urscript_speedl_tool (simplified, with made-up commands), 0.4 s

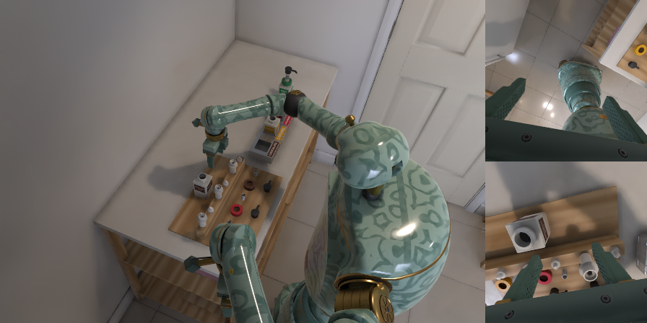R -67 1131 939, 0 100 0, 39 0 92, 71. L 2 884 348, 0 100 0, 15 0 99, 110. Base. Camera 1292, 2 77 63, 100 -3 0

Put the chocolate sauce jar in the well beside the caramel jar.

right: speedl(in_tool([0.047, -0.145, 0.048, 0.00, 0.00, 0.00]), a=5)
right: rq_move(91)
left: speedl(in_tool([0.000, 0.000, 0.000, 0.00, 0.00, 0.00]), a=5)
left: rq_move(0)
set_base([0.000, 0.000, 0.000])
